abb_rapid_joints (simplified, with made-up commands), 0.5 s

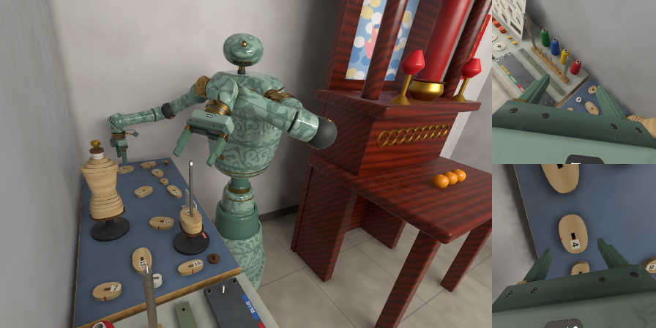R joints 23 55 -18 78 90 -106 -142, 417 -516 880, -1 -1 -100, 7 100 -1, 85. L joints 88 64 -66 117 84 -108 101, 543 359 1236, 72 25 -65, 33 -94 0, 88. Torso joints 406. Base. Camera 870 835 1485, -67 -61 -42, -70 71 8
T_ROB_R: MoveAbsJ [22.7,55.3,-18.4,78.4,90.4,-105.7,-141.8], v10, fine, tool0;
T_ROB_R: g_MoveTo 85.3;
T_ROB_L: MoveAbsJ [88.2,63.8,-66.2,117.3,84.1,-108.4,100.8], v10, fine, tool0;
T_ROB_L: g_MoveTo 88.2;
Set_torso [406.0];
Set_base [0.0,0.0,0.0];

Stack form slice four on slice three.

T_ROB_R: MoveAbsJ [21.5,50.4,-19.3,70.6,82.8,-96.6,-149.9], v150, fine, tool0;
T_ROB_L: MoveAbsJ [88.2,63.8,-66.2,117.3,84.1,-108.5,100.8], v10, fine, tool0;
